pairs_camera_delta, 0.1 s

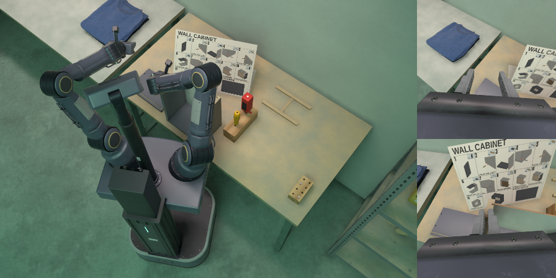R -153 -295 1991, 31 -30 90, 92 32 -20, 6. L -373 -442 1974, 14 -39 91, 99 12 -10, 50. Base. Camera 1924, -4 -45 -89

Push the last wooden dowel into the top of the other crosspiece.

R: position x=+1 y=+5 z=+10 rotation rx=-1.0 ry=-0.3 rz=+0.1 grip=-6 | L: position x=+0 y=+0 z=+0 rotation rx=+0.0 ry=-0.1 rz=+0.0 | base forward=+0 left=+0 turn_left=+0.0
